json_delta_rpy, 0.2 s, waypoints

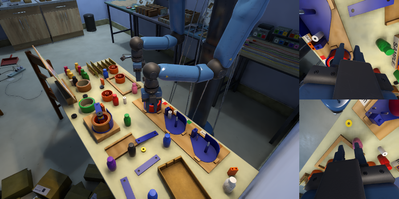R 325 -218 93, 0 1 -100, 60 80 1, 29. L 437 51 89, 0 1 -100, 87 -50 0, 28. Base. Camera 829 532 694, -47 -59 -66, -78 62 0

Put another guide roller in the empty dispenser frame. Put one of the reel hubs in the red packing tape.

{"right": {"position": {"x": 4.4, "y": -53.8, "z": -1.2}, "rotation": {"roll": -0.8, "pitch": 0.0, "yaw": -5.2}}, "left": {"position": {"x": 7.9, "y": -51.5, "z": 0.1}, "rotation": {"roll": -0.4, "pitch": 0.0, "yaw": 0.0}}, "base": {"forward": 0.1, "left": 0.0, "turn_left": 0.0}}
